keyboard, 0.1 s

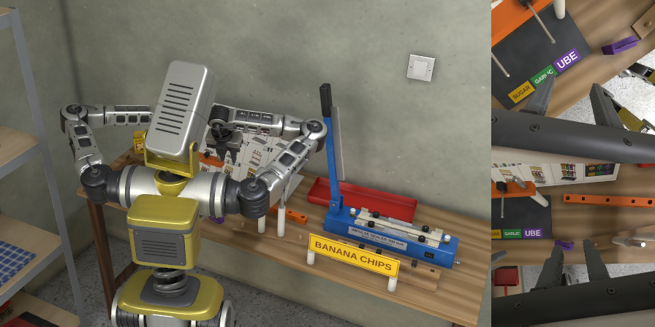R -57 1017 1610, 11 92 36, 96 0 -29, 29. L -221 1100 1702, 25 97 6, 26 0 -97, 50. Base. Camera 1294, 0 54 84, 100 0 0

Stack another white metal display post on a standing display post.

B -5 0 -3.3
